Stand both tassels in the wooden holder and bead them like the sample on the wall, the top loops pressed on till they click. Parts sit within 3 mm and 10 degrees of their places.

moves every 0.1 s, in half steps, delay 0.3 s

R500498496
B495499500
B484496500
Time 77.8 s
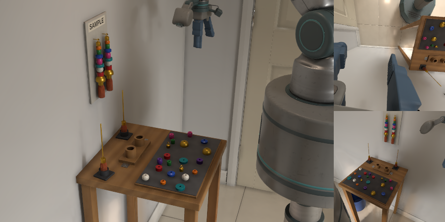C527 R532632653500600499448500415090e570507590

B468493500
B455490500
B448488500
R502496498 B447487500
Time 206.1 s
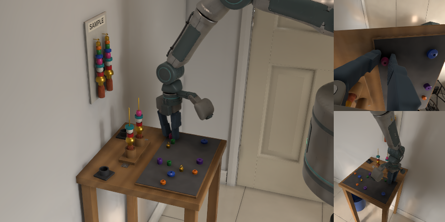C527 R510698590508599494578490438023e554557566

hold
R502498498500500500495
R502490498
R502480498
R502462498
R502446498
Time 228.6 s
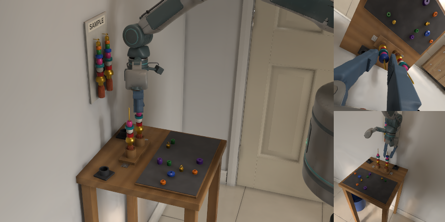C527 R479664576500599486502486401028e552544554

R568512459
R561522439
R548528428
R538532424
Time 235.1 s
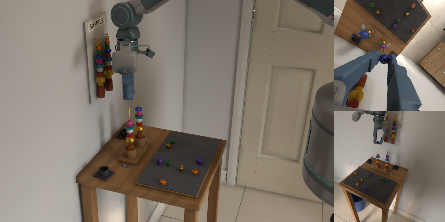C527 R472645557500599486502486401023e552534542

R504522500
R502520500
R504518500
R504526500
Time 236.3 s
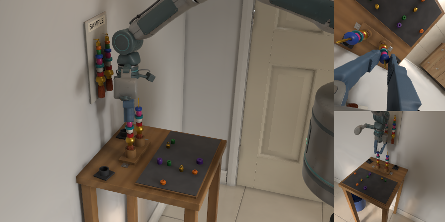C527 R472664557500599486502486401023e548545544

hold
R502498500500500500510
R502498500500500500505
hold
R504496500
hold
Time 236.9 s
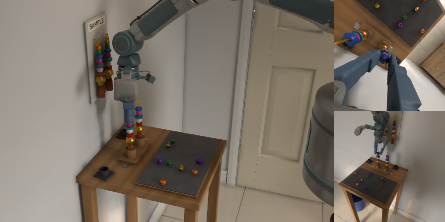C527 R472664558500599486502486401024e548545544

R510496499
R518494497
R532492498
R548492498500500500489
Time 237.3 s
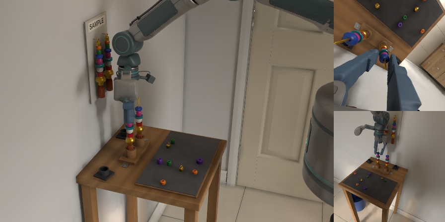C527 R472664557500599486502486401028e548545544

R568502496
R583518490
R583536480500506500500
R575550474500514500500
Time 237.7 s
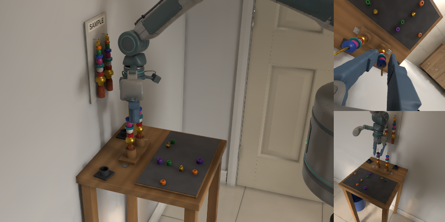C527 R480663557500599486502486401028e551537544

R566564471498518498500
R556570471498518498500
R543568474500518500500
R531558480500518500500
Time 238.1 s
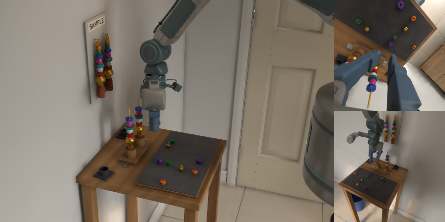C527 R495670553499599487498487401017e553532543

R521546489500518500500
R510532495500516502500
R506520498
R504512500500502500500
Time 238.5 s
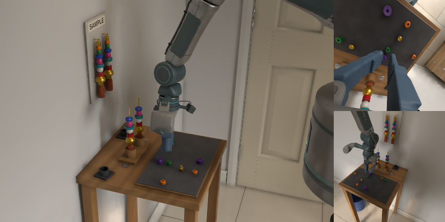C527 R504686547498599486482486403017e550539543

R502506500
hold
R502498500
hold
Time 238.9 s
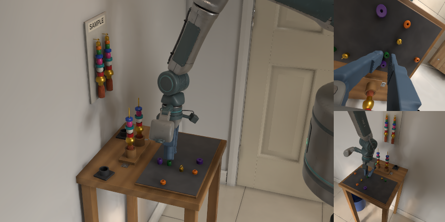C527 R505691547497599487477486404017e549542543

hold
R502506498
R500516496
R500524496
R500524496
R502518498
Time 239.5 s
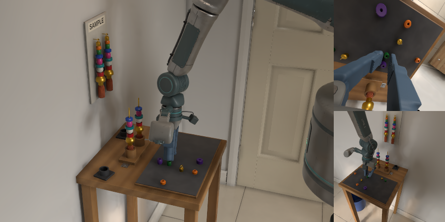C527 R505693546497599487477486404017e548544543

R502512500
R504506500
R504502500
R504502500500500500492
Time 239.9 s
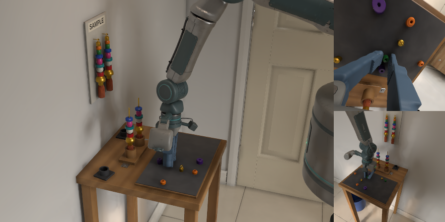C527 R505697545497599487477486404017e547547543

hold
hold
hold
R504500500
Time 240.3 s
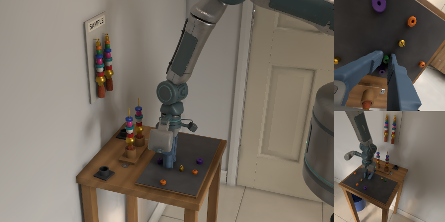C527 R505698546497599487477486404015e547548543

R504492500
R504482500
R502462500
R502446500
R502424500500496500500
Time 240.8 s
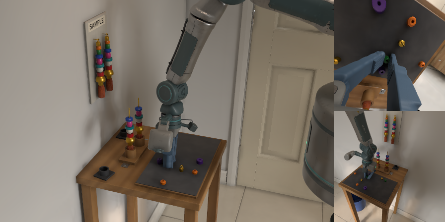C527 R505697546497599487477486404013e547547543

R500410502500492500500
R492404506500490500500
R482406509498490500500
R469410514498490500500
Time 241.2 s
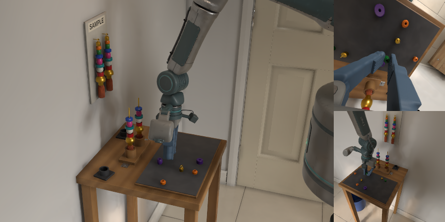C527 R504685546497599487479486403013e551535541

R461414518500490498500
R453420520500490498500
R447424521500490500500
R439434525500490500500
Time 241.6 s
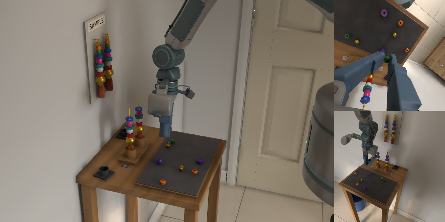C527 R499666548498599486486486402013e557525540

R435442527500490500500
R437458527500490500500
R443472523500490502500
R455484518500490502500
